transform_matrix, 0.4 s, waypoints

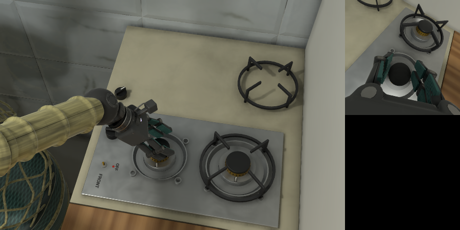R 742 -19 80, 58 20 -79, 32 -95 0, 57. Camera 923 -630 1156, -14 54 -83, 97 24 0
matrix: 0.749 0.321 0.580 0.742 0.254 -0.947 0.197 -0.019 0.612 0.000 -0.791 0.080; gripper: 0.057

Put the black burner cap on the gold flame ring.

matrix: 0.749 0.321 0.579 0.742 0.254 -0.947 0.197 -0.019 0.612 -0.001 -0.791 0.071; gripper: 0.045
